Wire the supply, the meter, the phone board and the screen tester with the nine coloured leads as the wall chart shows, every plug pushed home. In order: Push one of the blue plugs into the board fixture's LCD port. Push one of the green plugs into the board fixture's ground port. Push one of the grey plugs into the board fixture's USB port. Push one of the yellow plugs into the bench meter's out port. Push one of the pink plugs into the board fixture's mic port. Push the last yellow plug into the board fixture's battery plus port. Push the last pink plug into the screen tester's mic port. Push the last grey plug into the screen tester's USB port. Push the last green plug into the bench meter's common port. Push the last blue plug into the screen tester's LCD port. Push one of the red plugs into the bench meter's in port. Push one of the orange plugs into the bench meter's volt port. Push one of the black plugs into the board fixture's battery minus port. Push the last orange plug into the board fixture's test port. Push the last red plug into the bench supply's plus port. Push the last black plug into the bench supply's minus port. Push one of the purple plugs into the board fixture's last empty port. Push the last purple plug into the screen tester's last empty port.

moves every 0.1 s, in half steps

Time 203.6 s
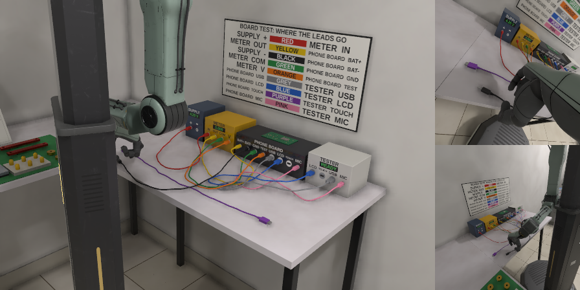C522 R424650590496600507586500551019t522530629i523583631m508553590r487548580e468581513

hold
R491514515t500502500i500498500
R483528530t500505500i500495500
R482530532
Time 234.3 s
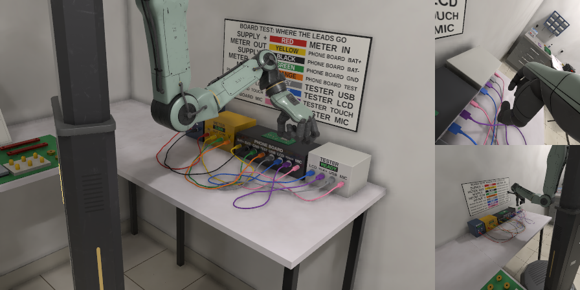C522 R560617563502600504579501439019t522530629i523583630m508552589r487549580e474581517

R393466559511490495500
R398478557511490495500
R399488554511490495500
R401494553511490495500
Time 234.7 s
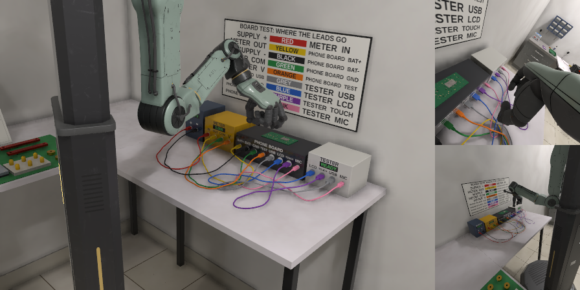C522 R538611576508599512584500445019t522530629i523583630m508552589r487549580e467581510

R401498553512488497500
R403502552510488498500
R403504552510490498500
R402508555512490497500
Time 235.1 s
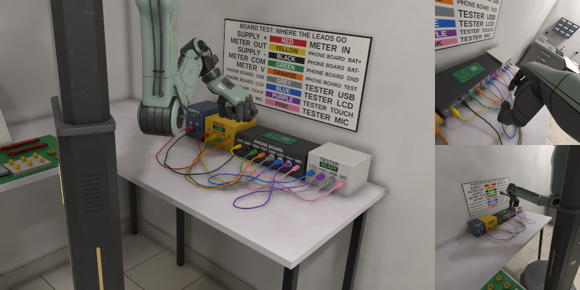C522 R516611588511597520588500452019t522530629i523583630m508552589r487549580e468581506

R403512552512490497500
R407514551512490497500
R418514546510490498500
R431514537508492499500
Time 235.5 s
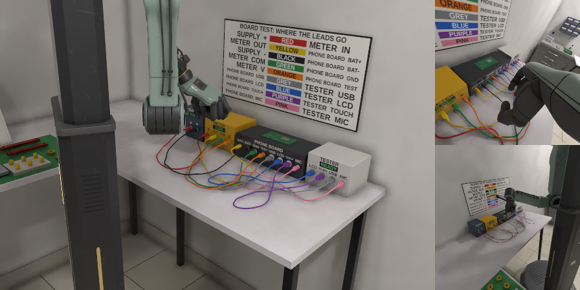C522 R497614599514595528591499458019t522530629i523583630m508552589r487549580e469581509

R451514527505494502500
R468512517503496503500
R484506509
R495502502503498501500
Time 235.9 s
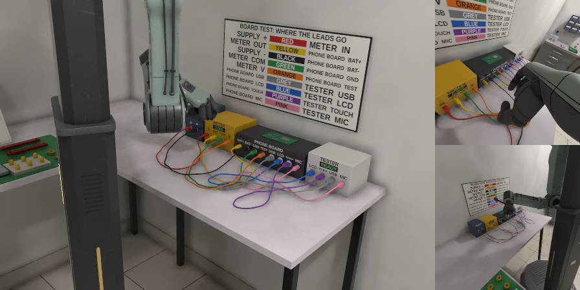C522 R489616603514594531592500460019t522530629i523583630m508552589r487549580e469581512

R498500501
hold
hold
R523508492496504502500t500501500
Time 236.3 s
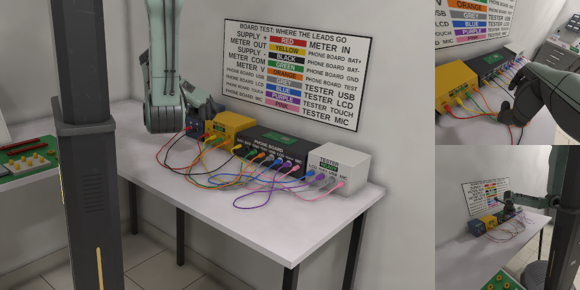C522 R489616603513594532592500461019t522530629i523583630m508552589r487549580e469581511

R548518485493510503500t500504500i500496500
R573528476491518504500t500505500
R592534470489522505500i500496501
R603536465488524508500i500497501
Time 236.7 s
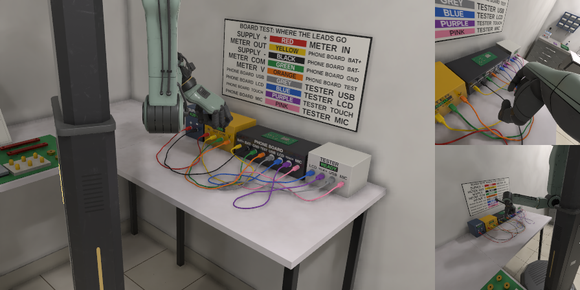C522 R504622598513596524587501450012t522534629i523579630m508552589r487549580e469581511

R603536465488524508500t500501500
R603536465487524506500t500497500
R603536465487524506500t500501499i501496498m500500499r500500499
R603536467488524508500t500501500i500499500m500500501r500499500
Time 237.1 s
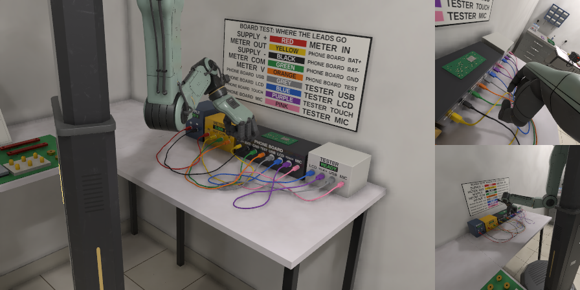C522 R526630590509599513576501436011t522534628i523576631m508552589r487549579e470581517

R602538468488524508500t500501500i500499500m500500501
R587534470490520507500t500501500i500501500r500500501
R568526476494516505500t500501500i500501500
R547518483495512502500
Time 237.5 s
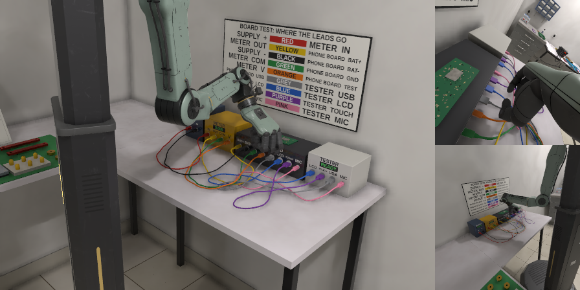C522 R545638583503600505566502425009t522536628i524576630m508552590r487548580e477580526

R533514490496508500500
R517508494497504499500
R506502499
R502500499
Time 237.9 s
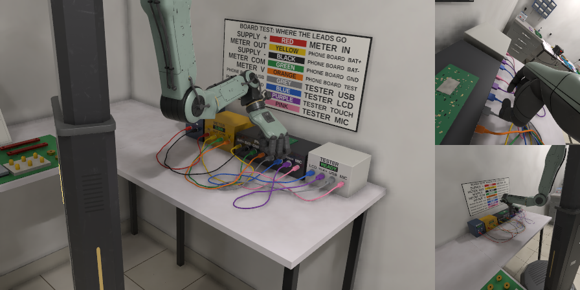C522 R550640582503600503563500422009t522536629i524576631m508552590r487548580e479579529

R500500500500500500500
hold
hold
R499520498
R499538498
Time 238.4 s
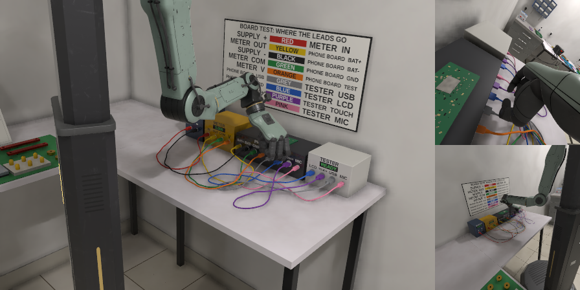C522 R550643581503600503563500422009t522536629i524576631m508552590r487548580e479579529

R499540498
R501530502
R501520502
R500510500
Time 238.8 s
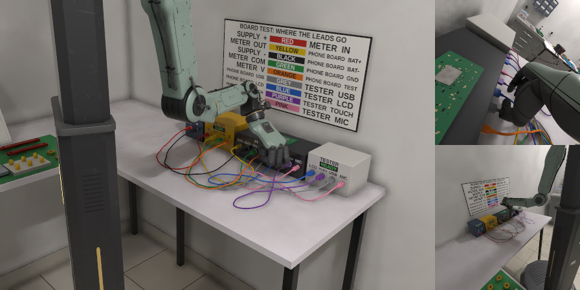C522 R550649582503600503563500422009t522536629i524577631m508552590r487548580e480579530

hold
hold
R500502500t500501500i500498500
Rt500505500i501495500
hold
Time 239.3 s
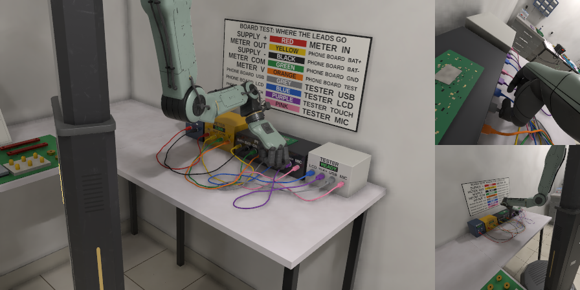C522 R550649582503600503563500422007t522537629i524575631m508552590r487548580e480579530

Ri501495500
Ri500495500
Ri500495500
Rt500503500i500495500
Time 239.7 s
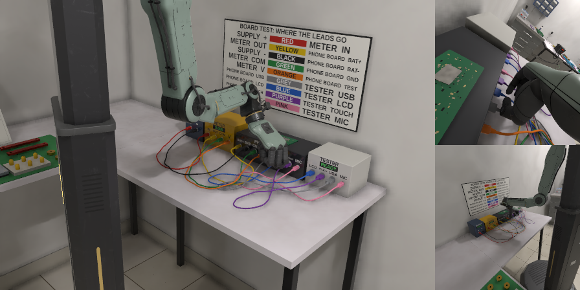C522 R550649582503600503563500422001t522540629i524569631m508552590r487548580e480579530

R500500500t500504500i501494500
Rt500504500i501494499
Rt500504500i501494499
Rt500504500i501495499
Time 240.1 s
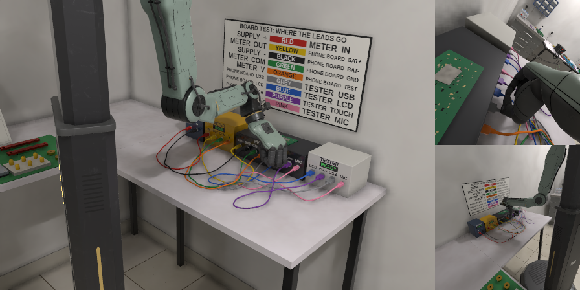C522 R550649581503600503563500422000t522545629i525563631m508552590r487548580e480579530

Rt500504500
Rt500505499
Rt500502498i500497498m500500499
Rt501505497i501494496m500500497r500500497
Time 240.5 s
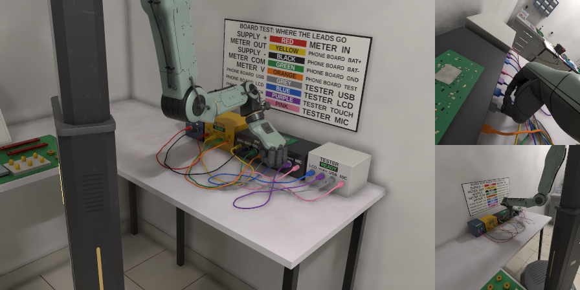C522 R550649582503600503563500422000t522545630i525562632m508552589r487549580e480579530

R503500501t501508495i502492494m500499496r500500496
R503498503t501509495i502491494m500500496
R505496506m500500496r500500496
R507496510m500500496
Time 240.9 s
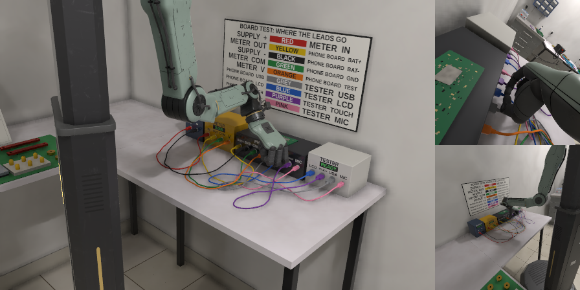C522 R550649582503600502563500422000t524546629i528562631m508552584r487549575e480579530

R509496511m500500496r500500497
R510496513502500499500i499492495m500500496r500501497
R511496515m500500496r500501497
R514496516m500500496r500501497
